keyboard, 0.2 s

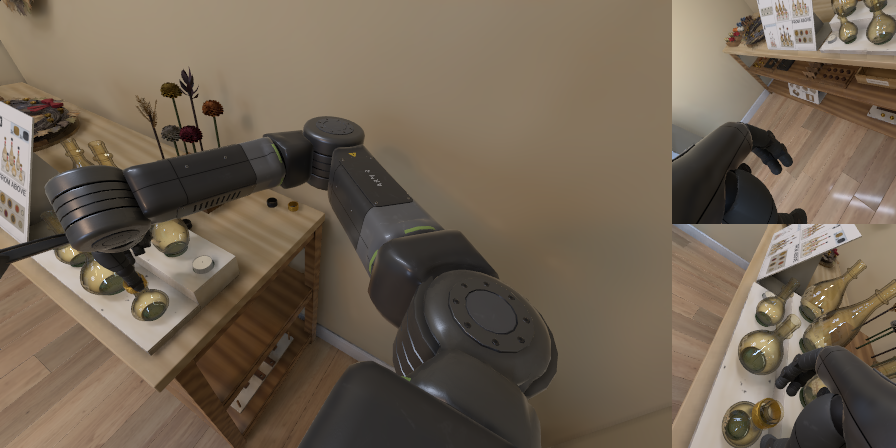R -313 396 288, 0 100 0, -71 0 70, 49, tips 15 15 124, 24 79 125, 7 79 125, -10 41 66, -21 39 60. L -519 258 -180, 0 100 1, 57 0 -82, 44, tips 15 -17 124, 24 -77 125, 6 -76 125, -10 -40 66, -21 -39 59. Base. Head -57 40. Camera 1335, 5 67 74, 100 -8 0

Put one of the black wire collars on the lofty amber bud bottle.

R> a2 r34 w7 z2 L> x1
